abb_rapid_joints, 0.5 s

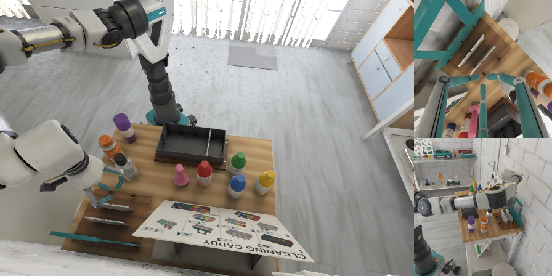R joints -21 110 19 81 -70 84 40, 503 -537 156, 1 1 -100, -75 66 0, 20, tips 0 -16 199, 14 8 199, -14 8 199. Torso joints 275. Base. Camera 839 -474 782, -36 40 -84, 71 70 3
MoveAbsJ [-21.2,110.3,19.3,81.1,-70.2,83.6,39.6], vmax, fine, tool0;
g_MoveTo 19.7;
Set_thumb [0.0,-16.4,199.4];
Set_index [13.9,8.1,199.2];
Set_middle [-13.8,8.5,199.5];
Set_torso [275.2];
Set_base [0.0,0.0,0.0];

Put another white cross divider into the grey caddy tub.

MoveAbsJ [-25.4,107.4,18.5,78.7,-72.7,79.4,46.7], vmax, fine, tool0;
g_MoveTo 20.2;
Set_index [14.2,8.7,199.1];
Set_middle [-14.1,8.5,199.5];
Set_base [-0.1,0.0,0.0];
